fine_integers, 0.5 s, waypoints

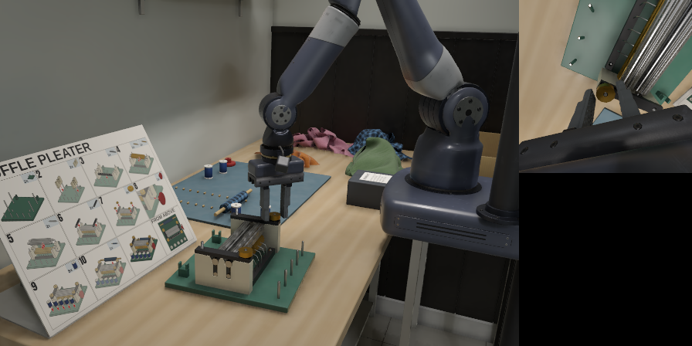R 379 218 105, 0 0 -100, 67 74 0, 34. Base. Camera 5 1119 510, 40 -87 -31, -91 -42 2
37900,21753,10488,-11227,-29325,21,3362,0,0,0

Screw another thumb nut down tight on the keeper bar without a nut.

37918,21724,10434,-1492,-31380,-10,1875,7,-11,1
